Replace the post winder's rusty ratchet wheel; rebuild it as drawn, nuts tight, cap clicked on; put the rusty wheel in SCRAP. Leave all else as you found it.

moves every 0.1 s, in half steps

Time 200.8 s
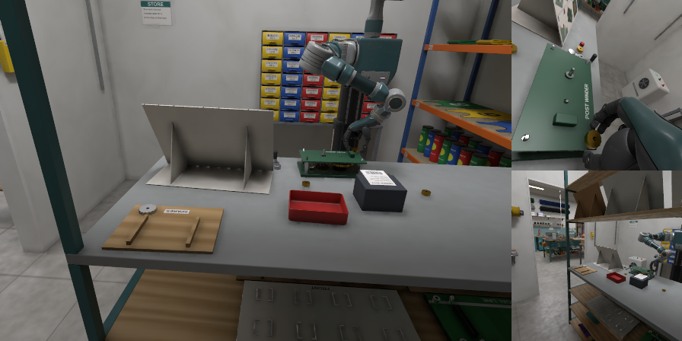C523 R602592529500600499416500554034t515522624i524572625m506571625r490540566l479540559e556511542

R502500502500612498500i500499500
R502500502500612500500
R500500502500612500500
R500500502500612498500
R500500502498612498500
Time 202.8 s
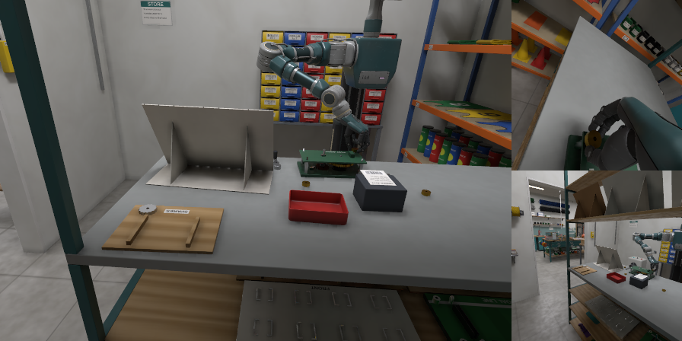C523 R601593529500600500592500462018t515531624i525564624m505563624r490540563l479539557e517512580

R504498502500470502500t503527489i497488496m500488495r500500497
R504498502500446502500t502524491i497489497m501490496r500500497l500500498
R504500502500432500500t501518494i498493498m501492497r500500497l500501498
R504500502502418500500t501514496i499494499m501494498l501501498
R504500502502400500500t500511497i499496499m500496499r500501497l500501498
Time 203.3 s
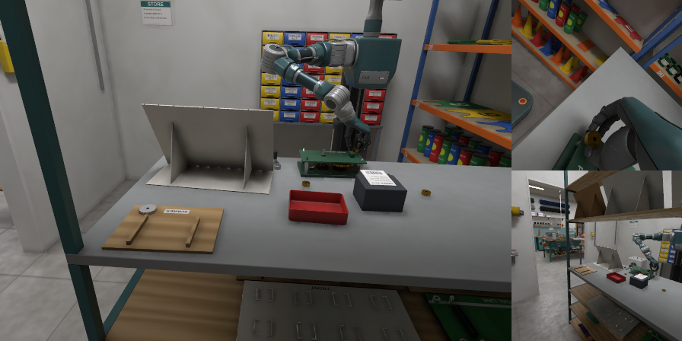C523 R602592529500600500599500517019t515530624i524564625m506563625r491540559l479541554e521514573

R504500502502388500500t500508498i499497499m500497499l500501498
R504500504500384502500t499507498
R504500504500384502500t499508498r499501499l500501498
R504500504500382502500t499512497i499495499m500496499
R504500502500382502500t500516495i499494498m500494498r499501499
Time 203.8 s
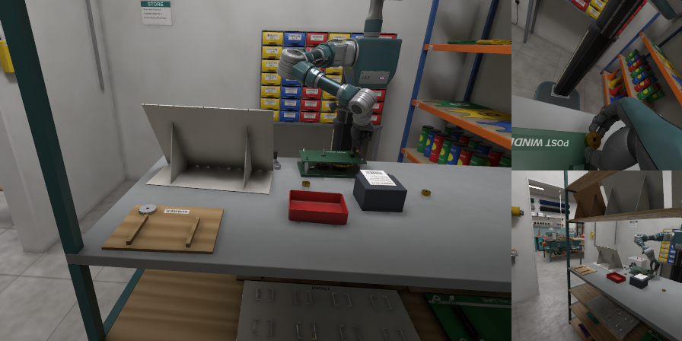C523 R602592529501600500535500594020t516529624i523564625m506563625r490541557l478542551e537517555

R504500502500384504500t500518494i499493498r500502499e573490443
R502500502500384504500t500517495
R502500502500384504500t499517495
R502500502500384502500
R502500502500384502500
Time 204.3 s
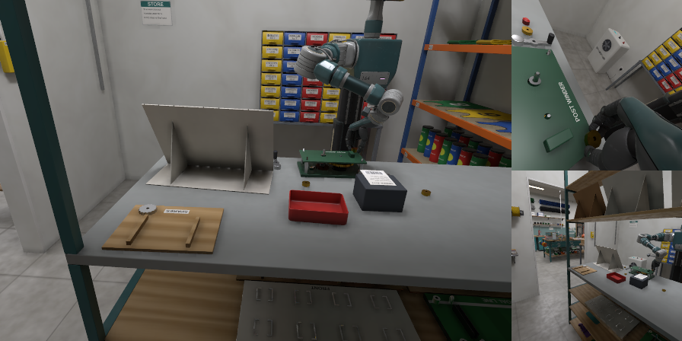C523 R602592529501600501437500578019t516530624i524565625m505563625r490543556l478542551e552515544

R504498502498384502500e535468482
R504498502498382502500t498515495
R504500502498382502500e510462494
R502500502498384502500t498513496
R502498500498384500500
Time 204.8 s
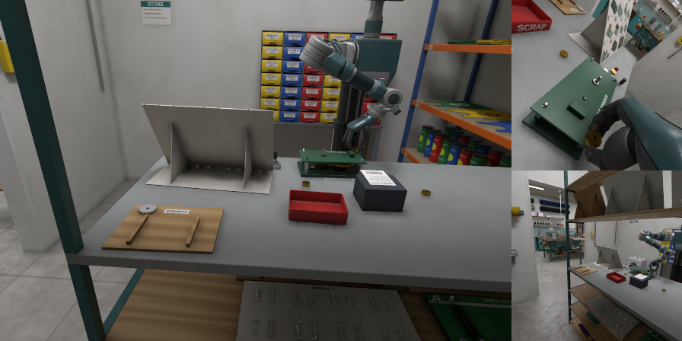C523 R602592529500600501401500485019t515531624i524565625m505564625r490543556l478542551e557507542

R504498500498384500500e475460515
R504500500498382500500
R504500502500384500500e420498546
R504500502500384500500t503513497m501492497e386532573
R504500502500384500500e371548598
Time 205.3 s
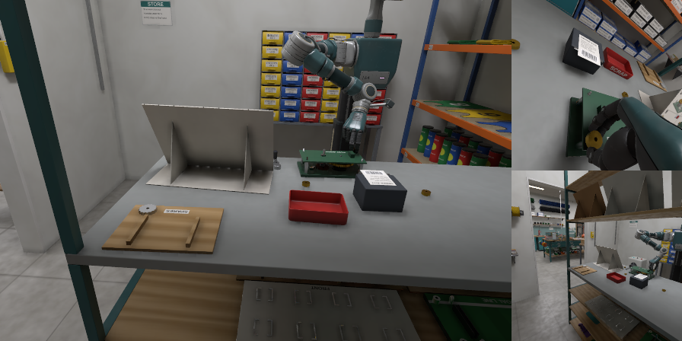C523 R601592529499600501463501407019t513530624i524564625m505563625r490543556l478542551e541504552

R504500502498384500500e376546616
R506500500498384500500t500513496i499494498m501496498e398526615
R504500502500388500500t499510497i499495499m501495498
R504500502502394498500m500496498
R504498502500422498500t501506499i499498500m500497499
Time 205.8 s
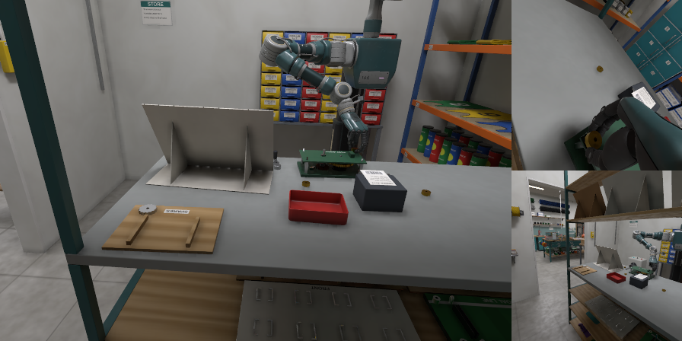C523 R602592529499600500557501418020t513529624i524564625m506564625r490543556l478542551e520506574

R504498502498476496500t501501500i500500499m500499500
R504498502500532498500t501500500i500501500m500501500e494532508
R504500502500576500500t501500500i500502500m500502500
R504500502500600500500t501499500i500503500m500503500e524558463
R504498500498612500500t501498500i500503500m500503500
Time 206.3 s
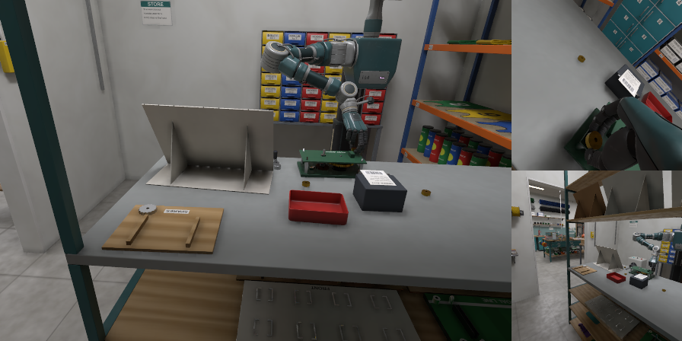C523 R602592529500600501513501401025t513527625i524567625m506566625r490543556l478542551e521512572

R504498500498616500500t501495499i500505500m500505500r500499502l500499501e566540417
R504498502498616500500t501495500i500503501r500498506l501498505
R502498502498616502500t501497500m500503500r500499504l500498504e584534422
R496502506500616502500i500501500m499503500r500497504l501498504e586514430
R496506504500616500500r500498504l500499505e585482434
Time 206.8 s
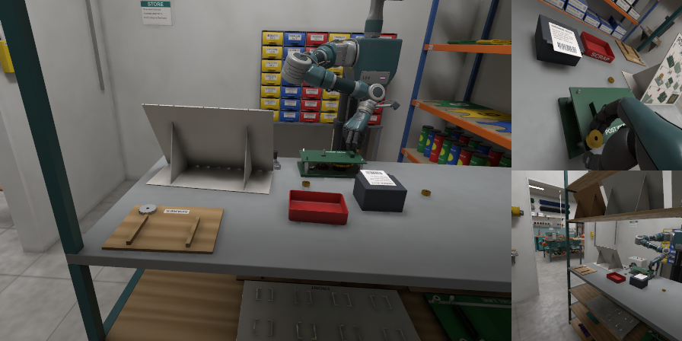C523 R602592529501600500423501437034t515522624i524571625m506571625r490540561l479539556e541521553

R502498500500616500500i500501500m500501500e585456440
R504496502500616502500e574444452
R504496502500616502500m500499500r500500502e560446465
R502496502500616502500r500501501
R500496502500614500500r500501501e512490493
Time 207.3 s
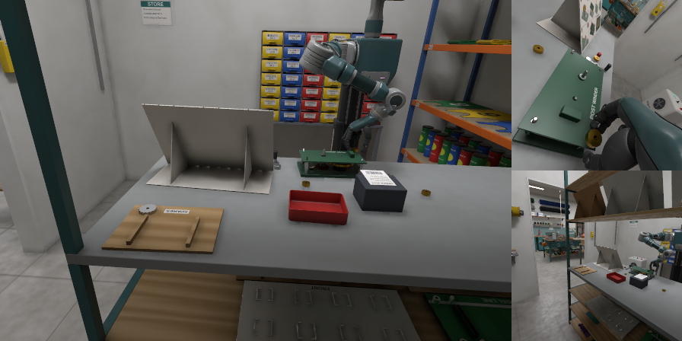C523 R602592529500600499406500534034t515522624i524572625m506571625r490540565l478539559e557510542

R500498502502614500500r500501501
R502498500500614500500
R502500504500614500500
R500500504500612500500e453512526
R500498502500612498500
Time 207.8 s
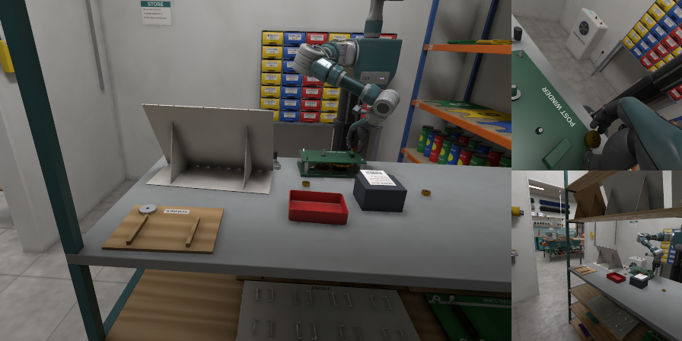C523 R602592529499600500479500598034t515522624i524572625m506571625r490540566l478539559e551513545

R500498502500612498500e436522543
R500498502500612498500
R500500502498612500500
R502500502498612500500
R502500504498612498500
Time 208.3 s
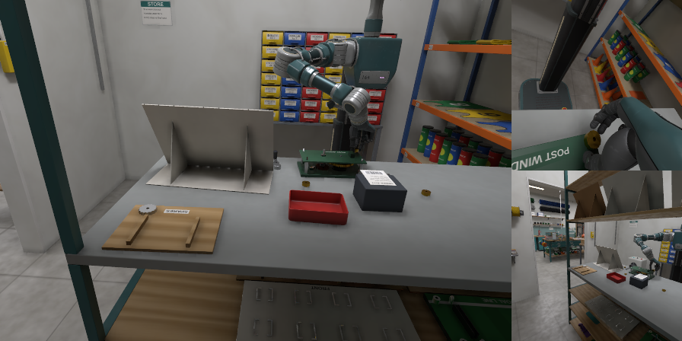C523 R602592529499600500572501569034t515522624i524572625m506571625r490540566l478539559e533516559

R500500504498612498500
R500498502498612498500e440482573
R502498502498606498500t500505500i500496500m500496500
R504496504498588500500i500495500
R504498504498572500500t500505500i500495500m500496500
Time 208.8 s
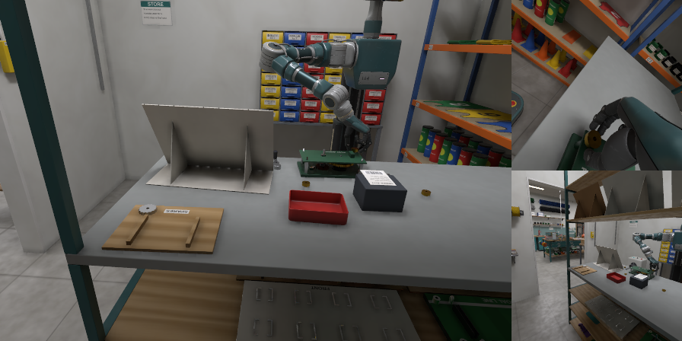C523 R602592529499600500599501486026t515526624i524568625m506568625r490540566l478539559e520513575

R504498504498562498500t500504500i500495500m500496500e485482525
R504498504498542498500t501509498i499495499m500496499r500500499
Rt503524491i498488496m500489496r500500497l501501498
Rt505534485i498484494m500486493
R506498502500500500500t505530488i498486495m500489495r500500497l501501497
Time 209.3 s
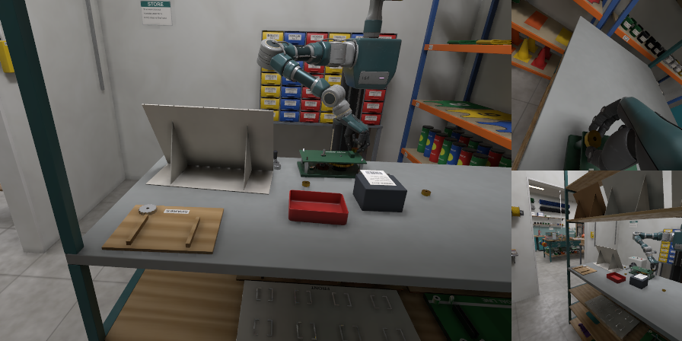C523 R601592529500600500592500462018t514531623i524564625m506563624r490540564l479540558e518510579

Ri498485495m499488495r500500497
Rt505526491i498487496m499490497r500500497l500500498
R506498502500498500500t504521493i499490497m499493498r500500497l500500498
R504498502500478502500t504517495i499493498m500495498r500500497l500500498
R504498502500454502500t504512497i499495499m500498499l500501498
